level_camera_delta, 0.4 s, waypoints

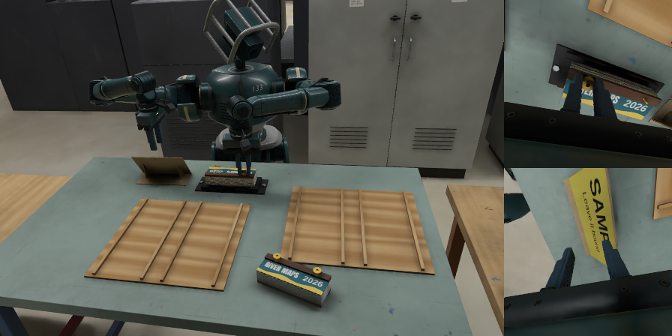R -361 567 1158, 0 100 -1, -19 -1 -98, 42. L -69 623 1036, -1 100 0, -100 -1 6, 17. Base. Camera 696, -4 51 86, 100 7 0

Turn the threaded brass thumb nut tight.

R500500500 L501501500499560500483 B500500500
